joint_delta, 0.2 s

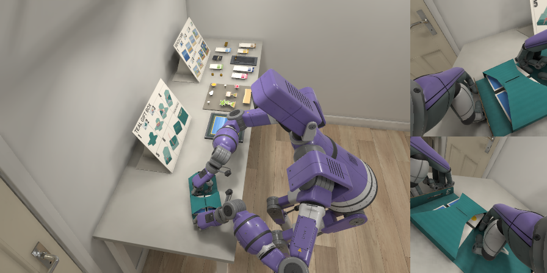R joints 94 23 -74 109 37 -75 60, 507 66 -6, -4 12 -99, 92 40 1, 3, tips 17 34 103, 19 60 105, 7 44 73, -10 40 64. L joints 66 66 -45 130 38 -69 75, 484 213 -1, 5 -24 -97, -98 -20 0, 9, tips 16 -29 106, 17 -65 108, 7 -43 74, -10 -40 66. Torso joints 315. Base. Camera 398 847 1163, 7 -70 -71, -100 -6 -4

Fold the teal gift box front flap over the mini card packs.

R494499495494496504500506t500497503i499504503m500500500r500500500 L511492502504507484497501t503500501i500500500m500500500r500500500 B500500500
